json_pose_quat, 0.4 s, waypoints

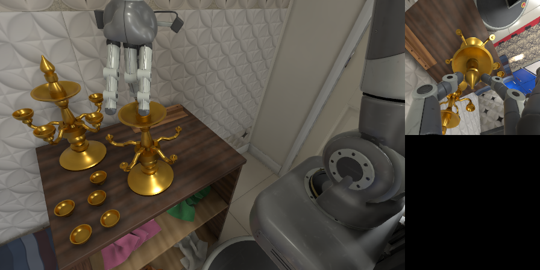R 493 243 348, 0 0 -100, -85 53 0, 35, tips 0 -31 176, 30 124 157, 0 28 178, -30 125 157. Base. Camera 57 399 571, 59 -50 -63, -59 -80 8
{"arm": {"position": [0.493, 0.243, 0.348], "rotation": [0.002, -0.482, 0.876, 0.001], "gripper": 0.035, "thumb": [0.000, -0.031, 0.176], "index": [0.030, 0.124, 0.157], "middle": [0.000, 0.028, 0.178], "ring": [-0.030, 0.125, 0.157]}, "base": [0.000, 0.000, 0.000]}

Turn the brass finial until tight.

{"arm": {"position": [0.493, 0.243, 0.349], "rotation": [-0.001, -0.621, 0.784, -0.002], "gripper": 0.029, "thumb": [0.000, -0.025, 0.176], "middle": [0.000, 0.027, 0.178]}}
